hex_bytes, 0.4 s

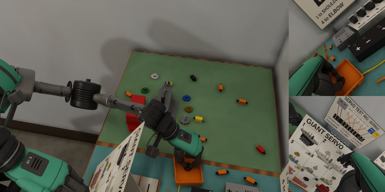R -179 592 300, 0 100 0, 98 0 -22, 96, tips 15 -12 123, 21 106 124, 4 106 125, -13 107 122, -28 104 102. L 122 822 500, 5 100 -1, -98 5 21, 0, tips 16 -36 124, 16 -59 125, 7 -44 67, -10 -41 60, -22 -40 55. Base. Camera 1645, -1 72 69, 100 1 0

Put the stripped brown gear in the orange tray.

800800800800800800000800800800800800800800800800800800800800800800800800800800800800F4B7FA84E80D7FF7B680E800800800800800800800800800800800800
